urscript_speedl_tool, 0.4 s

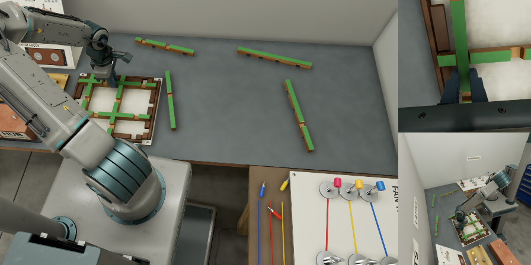R -318 875 656, 0 100 0, -9 0 -100, 14. Base. Camera 1762, -1 89 46, 100 2 0

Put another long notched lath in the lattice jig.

speedl(in_tool([-0.001, 0.000, 0.002, 0.00, 0.00, 0.00]), a=5)
rq_move(183)
set_base([0.000, 0.000, 0.000])
